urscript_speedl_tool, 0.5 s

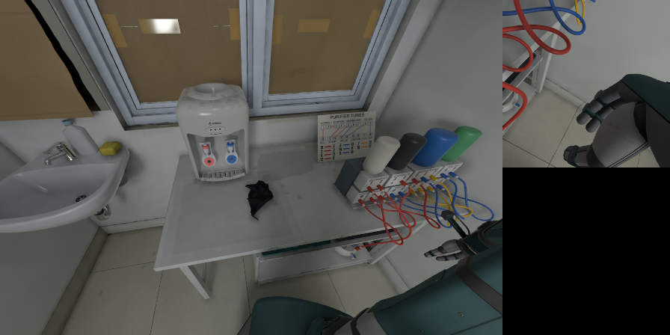R 624 601 229, -31 94 12, 95 30 9, 31, tips 15 24 124, 21 70 125, 4 70 125. Base. Camera 1397, 0 66 75, 100 0 0

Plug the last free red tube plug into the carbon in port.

speedl(in_tool([-0.046, 0.041, 0.227, -0.54, -0.36, -0.69]), a=5)
rq_move(173)
set_thumb([0.000, 0.000, 0.000])
set_index([0.000, 0.000, 0.000])
set_middle([0.000, 0.000, 0.000])
set_base([0.000, 0.000, 0.000])
